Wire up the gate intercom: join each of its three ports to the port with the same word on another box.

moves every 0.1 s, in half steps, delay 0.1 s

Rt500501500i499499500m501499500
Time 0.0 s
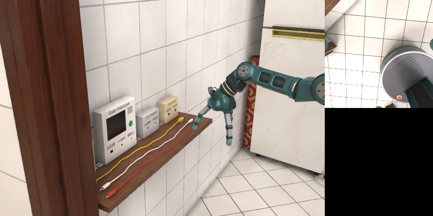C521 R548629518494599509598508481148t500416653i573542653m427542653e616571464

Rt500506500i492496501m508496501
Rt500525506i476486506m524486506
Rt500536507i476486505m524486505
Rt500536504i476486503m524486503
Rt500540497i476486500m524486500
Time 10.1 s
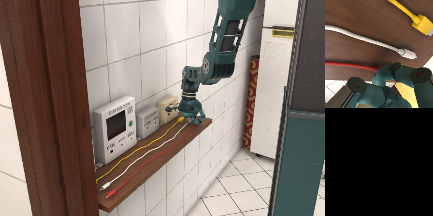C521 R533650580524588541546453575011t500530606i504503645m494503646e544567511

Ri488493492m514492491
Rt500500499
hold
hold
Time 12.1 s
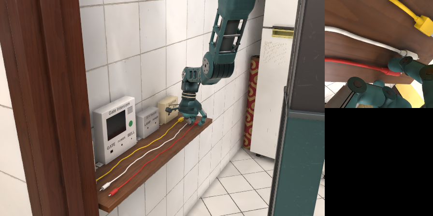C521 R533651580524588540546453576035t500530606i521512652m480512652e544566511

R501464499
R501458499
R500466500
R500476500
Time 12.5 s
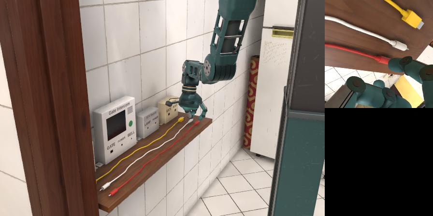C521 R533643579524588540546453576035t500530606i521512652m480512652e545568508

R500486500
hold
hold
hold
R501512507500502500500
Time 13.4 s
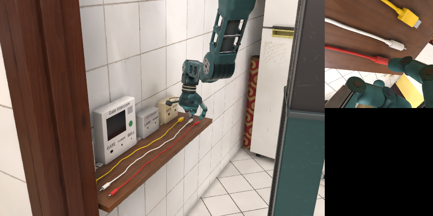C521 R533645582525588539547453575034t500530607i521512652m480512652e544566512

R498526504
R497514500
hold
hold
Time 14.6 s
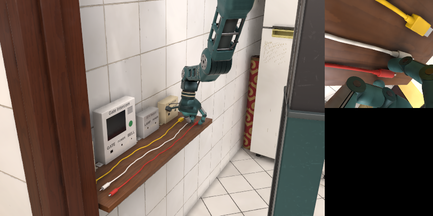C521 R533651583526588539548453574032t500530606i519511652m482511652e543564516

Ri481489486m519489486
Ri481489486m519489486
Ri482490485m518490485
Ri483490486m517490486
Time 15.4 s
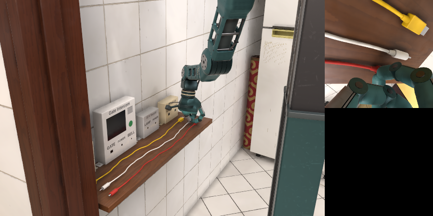C521 R533650583526588539548453574012t500530606i505503646m495503645e543564515

Rt500500501
Ri506504506m494504506
Ri515509506m485509507
Rm484509507
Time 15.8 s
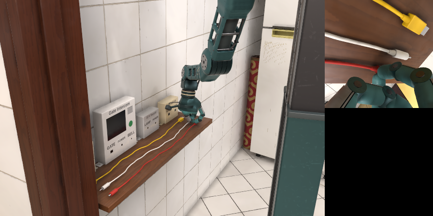C521 R533650583526588539548453574015t500530606i508504648m492504648e543564515

Ri516509504m483510505
Ri506504501m493504501
Ri501501501m499500500
Rt500500499i498499500m503498499
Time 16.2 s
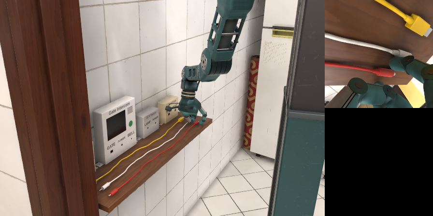C521 R533651583526588539548453574039t500530606i523513653m476514653e543564516

hold
hold
Rt500500501
hold
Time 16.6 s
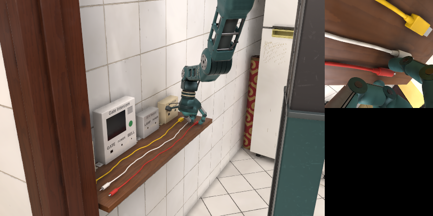C521 R533651583526588539548453574035t500530605i521512653m479512653e543564516

hold
R500490500
R500476500
R501464499
R501460499
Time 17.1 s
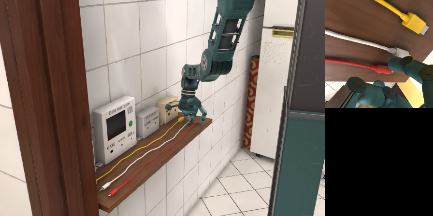C521 R533648583526588539548453574035t500530606i521512653m479512653e543565514

R501466499
R500474500
R500486500
hold
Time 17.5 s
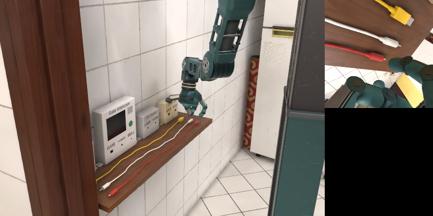C521 R533641583526588539548453574035t500530606i521512653m479512653e544566512

hold
R500514500
R497528500500502500500
R497534500
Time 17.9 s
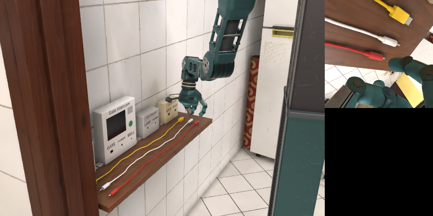C521 R533641583526588539548453574035t500530606i521512653m479512653e544566512

R499536501503502500500
R499534501
R497528500500502500500
R497514500
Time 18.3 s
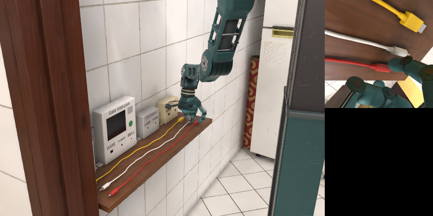C521 R533649583527588539549452573035t500530606i521512653m479512653e543565514

hold
hold
R501500499
hold
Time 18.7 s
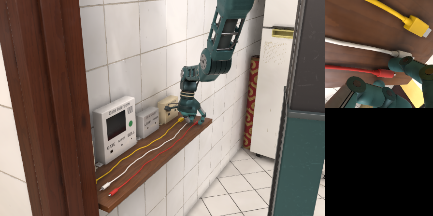C521 R532651583527588539550453573035t500530606i521512653m479512653e542564516

hold
hold
hold
hold
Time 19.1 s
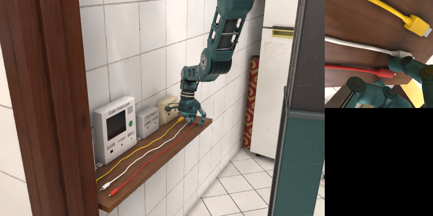C521 R533651583527588539550453573035t500530606i521512653m479512653e542564516

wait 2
Ri486492497m514492497
Ri480488489m520488489
Ri480488488m520488488
Ri481489486m519489486
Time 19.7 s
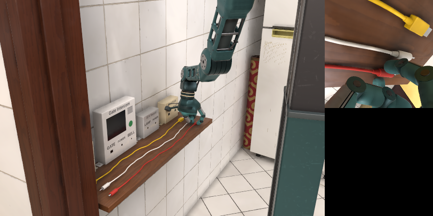C521 R533651583527588539550453573020t500530606i511506650m489506650e542564516

Ri481489486m519489486
R500504497i482489485m518489485
Ri482490485m518490485
Rt500500498i484491488m516491488
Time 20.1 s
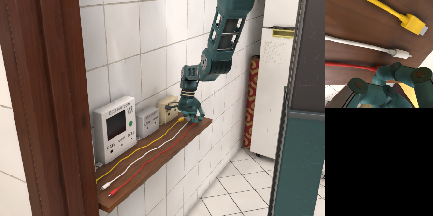C521 R533650583527588540550452572012t500530606i505503645m494504646e542564516

Rt500500499i487492492m515491491
Ri488493493m514492492
Rt500500501
Rt500500501
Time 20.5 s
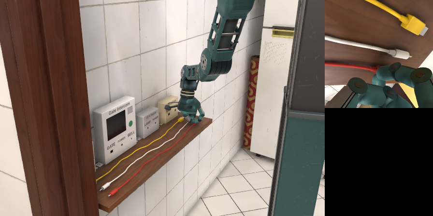C521 R532650583527588539550452573012t500530605i505503645m494504646e542564516

Ri507504507m494503506
Ri516509507m486508506
Ri516509506m484509506
Ri516509504m483510504
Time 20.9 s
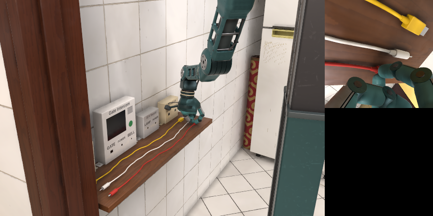C521 R532650583527588539550453573019t500530606i510506650m490506650e542564515

Ri507504502m493504502
Rt500500499i501501500m499500500
Ri498499499m503498499
Rm503498499
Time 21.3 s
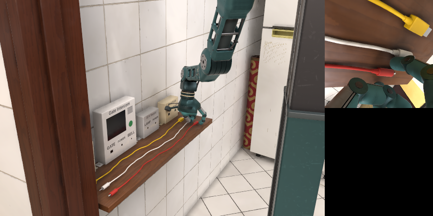C521 R533651583527588539550453573039t500530606i523513653m476514653e542564516

Rt500500501i498499500
hold
hold
R500488500
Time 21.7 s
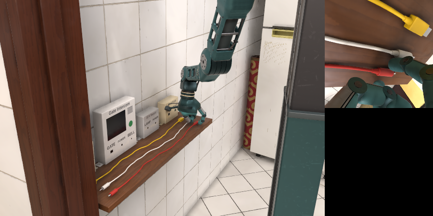C521 R533651583527588539550453573035t500530606i521512653m479512653e542564516

R500476500
R500464500
R500460500
R501464499
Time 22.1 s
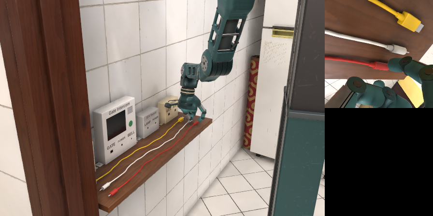C521 R533646583527588539550453573035t500530606i520512653m479512653e543565514

R500474500
R500488500
hold
R500500500
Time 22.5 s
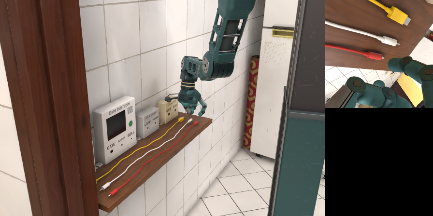C521 R533640583527588539550453573035t500530606i520512653m479512653e544566512

hold
R500502500
R499516499
R496530498500498500500
R496538498
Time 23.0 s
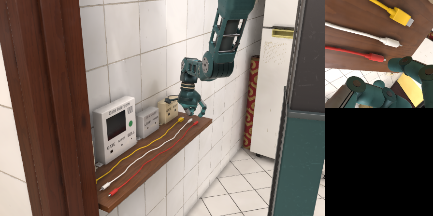C521 R532643583527588539549453573035t500530606i520512653m479512653e543566512

R497540500
R497536500
R499528499
R500514500
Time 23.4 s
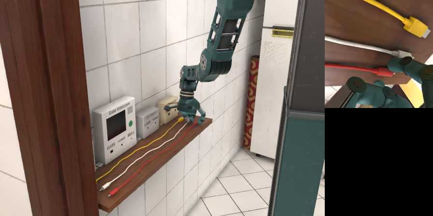C521 R532651583527588539549453573035t500530606i520512653m479512653e542565515

hold
Ri501501500
R501504499499500501500i502501500
hold
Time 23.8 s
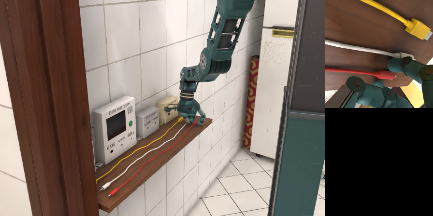C521 R532652583526588540549453573035t500530606i520512652m479512652e542564516

Ri502501501m501499500
hold
Ri501501502m502499501
hold
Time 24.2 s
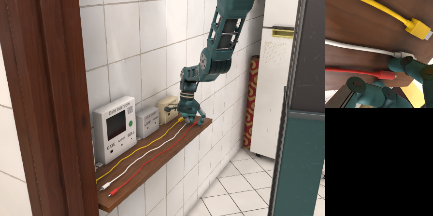C521 R532652583526588539549453573035t500530606i521512652m479512652e542564516

Ri500500502m503498501
R500506497
R501508499
hold
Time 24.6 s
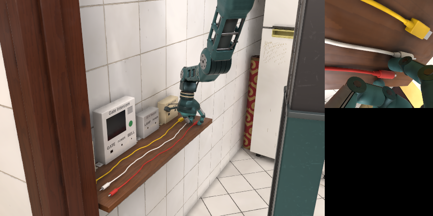C521 R532651583526588540549453573035t500530606i521512654m480512654e542564516

Ri500500498m500500498
Ri499500496m500500497
Ri500500496m499500496
R500506497i498499496
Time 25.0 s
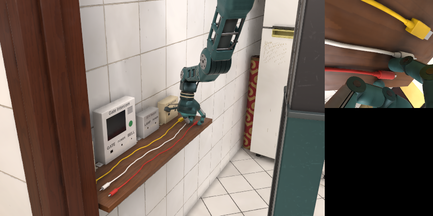C521 R532652583526588540549453573035t500530606i521512651m479512652e542564516

Ri499499499m501500500
Ri498499502m502499502
R500502497i500500503m505497503
Rm508496502
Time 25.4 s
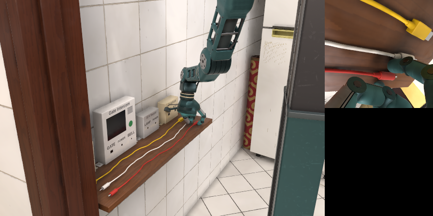C521 R532652583526588539549453573034t500530606i519511651m479512651e542564516

Ri502501503m508495502
R500506500i501501501m506496501
R504502502m504497500
R506500503m502499498
